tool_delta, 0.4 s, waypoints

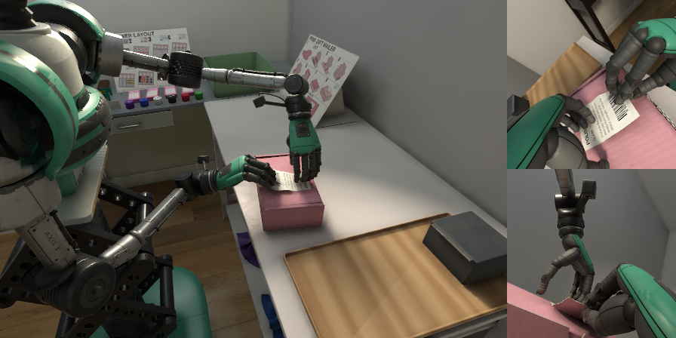R 30 465 608, 91 40 4, 41 -91 -10, 0, tips 16 40 124, 21 49 125, 4 52 124, -12 45 121, -27 49 109. L 101 473 645, 0 100 10, -12 -9 99, 55, tips 15 -11 124, 21 -81 125, 4 -81 125, -13 -83 122, -28 -85 109. Base. Camera 1346, -2 59 81, 100 3 0

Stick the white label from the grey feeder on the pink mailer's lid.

R501505500500500500500t500499500i500501500m500501500r500500500l500501500 L500501505499500500501t499501500i500499500m500498501r500499500l500501500 B500501500
